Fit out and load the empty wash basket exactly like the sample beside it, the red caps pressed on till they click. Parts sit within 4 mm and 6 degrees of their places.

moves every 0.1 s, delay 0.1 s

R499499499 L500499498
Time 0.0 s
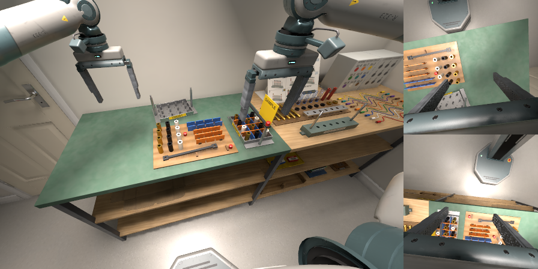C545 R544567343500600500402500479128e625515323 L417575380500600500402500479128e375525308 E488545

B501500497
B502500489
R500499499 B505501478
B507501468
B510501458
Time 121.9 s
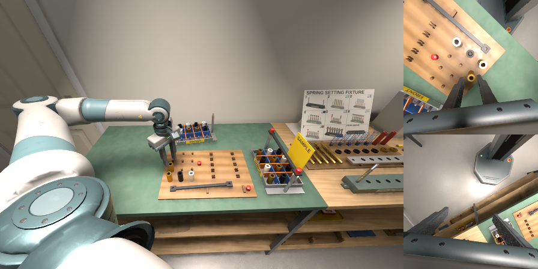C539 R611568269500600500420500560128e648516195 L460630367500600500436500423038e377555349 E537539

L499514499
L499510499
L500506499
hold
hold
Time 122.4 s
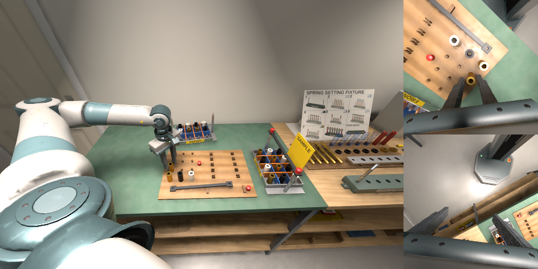C539 R611568269500600500420500560128e648516195 L460636367500600500436500423038e377556349 E537539

hold
L499499499500499500477
hold
L500500499
hold
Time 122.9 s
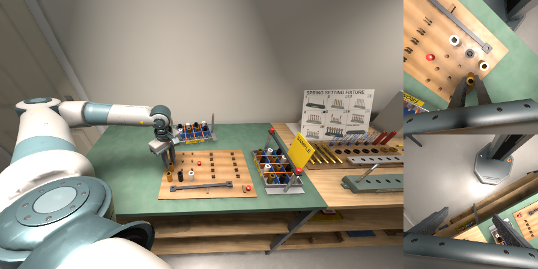C539 R611568269500600500420500560128e648516195 L460636367500600500437500423023e377556349 E537539

L500497499
L500493499
L500483499
L500471499
L505462505
L514458518
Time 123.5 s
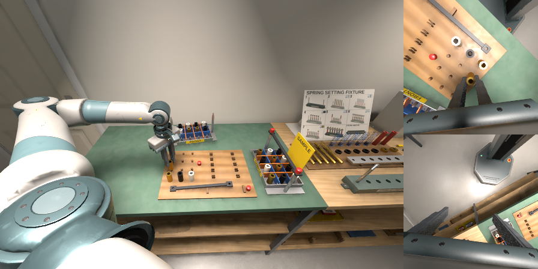C539 R611568269500600500420500560128e648516195 L460630367500600500437500422023e377556349 E537539

L525464532
L533474544
L538483551e546503535
L540490554e548501534
L541493554
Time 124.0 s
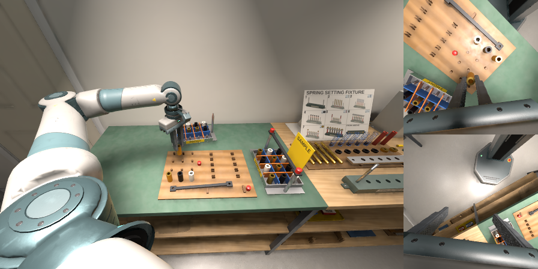C539 R611568269500600500420500560128e648516195 L471619382500600499437499423023e387556358 E537539

L541496554
L541498555
L541499555
L541500556
L541501555
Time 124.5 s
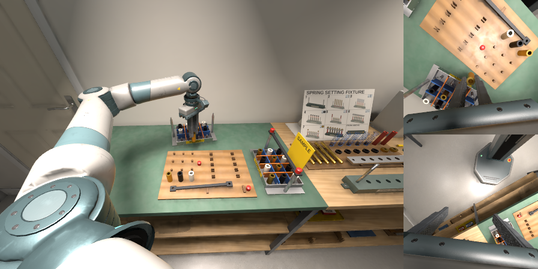C539 R610568269500600500420500560128e648516194 L488618405500600499437499423023e408557370 E537539

L539503553
L536505549
L529506540
L521508528
L512507517
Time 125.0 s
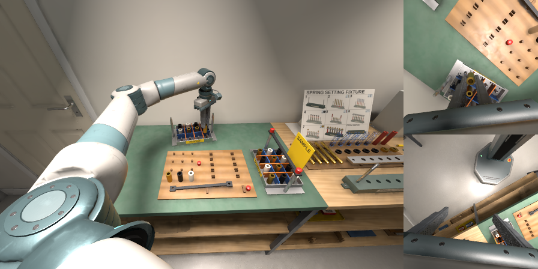C539 R610568269500600500420500560128e648516194 L503620424500600499437499423023e430558377 E537539

hold
L501501503
hold
hold
hold
L500504499
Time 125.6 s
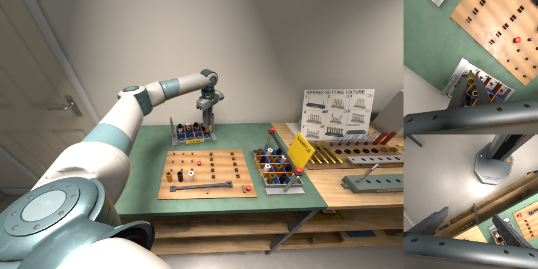C539 R610568269500600500420500560128e648516194 L505622428500600500437500423023e436559378 E537539

L500509499
L499517499
L499522499
L499523499
L500520499
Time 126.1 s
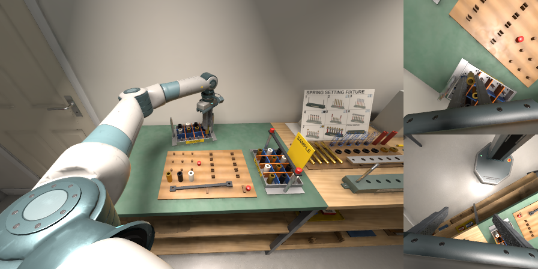C539 R610568269500600500420500560128e648516194 L505626428500600500437500422023e436561377 E537539

L500517499
L500516499
L500513499
L499509499
L499505499
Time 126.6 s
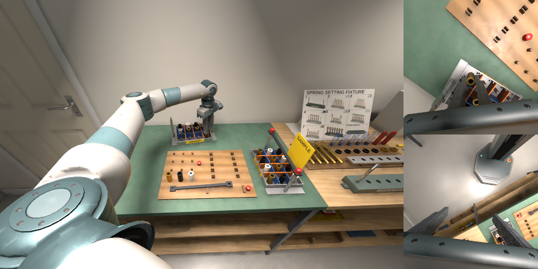C539 R610568269500600500420500560128e648516194 L505634428500600500437500423023e436565377 E537539

hold
hold
hold
hold
L500500499500500501510
L500500499500500501509e504497501
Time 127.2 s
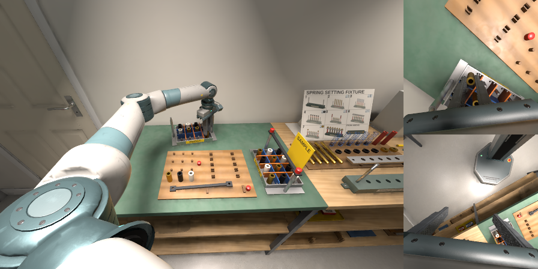C539 R610568269500600500420500560128e648516194 L505636428500600500437500423023e436565377 E537539

Le505496501
L500498499
L499496498
L499491499
L498483495
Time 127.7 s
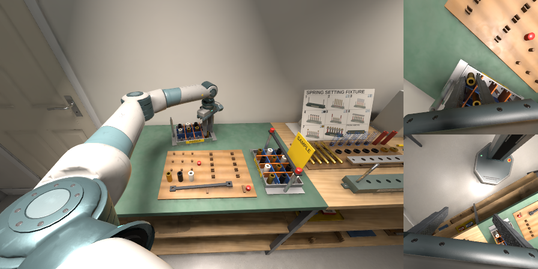C539 R610568269500600500420500560128e648516194 L505636428500600500437500423032e436564377 E537539

L497472489
L493467475500500500506
L488470457
L484478441
L481488432
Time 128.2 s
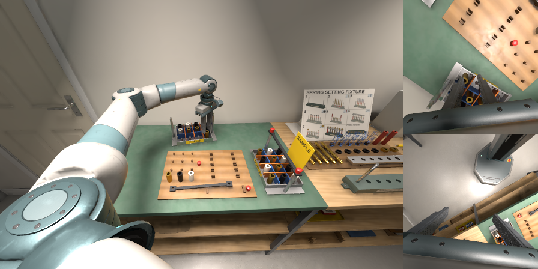C539 R610568269500600500420500560128e648516194 L502625419500600500437500423038e430560377 E537539

L480495428
L480500427
L480502426
L480504426
L480505426
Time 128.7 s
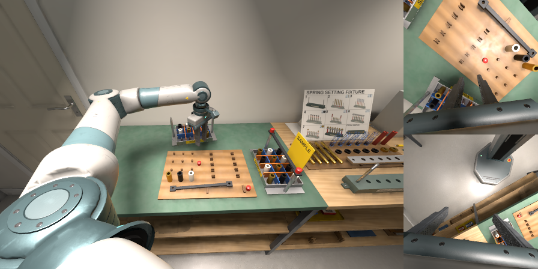C539 R610568269500600500420500560128e648516194 L495624391500600501437501423038e414560372 E537539

L480505426e475501489
L481505429e481499491
L483505433
L485505443
L488504457
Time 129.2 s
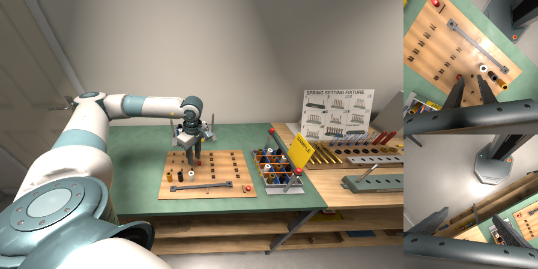C539 R610568269500600500420500560128e648516195 L487626361500600501437501423038e403560367 E537539

L492502472499500500500
L496501485
hold
hold
hold
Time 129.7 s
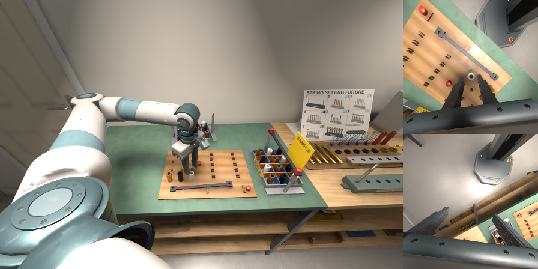C539 R610568269500600500420500560128e648516195 L485627354500600500437500423038e401561366 E537539

hold
L500503498
L500507498
L500514498
L500518498
L500518499
L499515499
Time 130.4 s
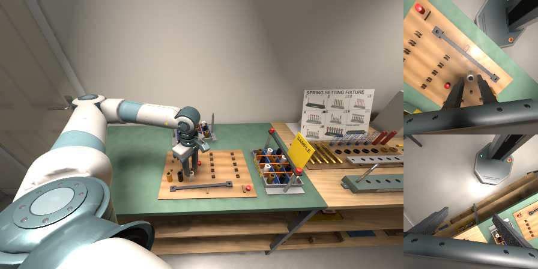C539 R610568269500600500420500560128e648516195 L485631354500600500437500423038e402562366 E537539

L499510499
L499506499
hold
hold
hold
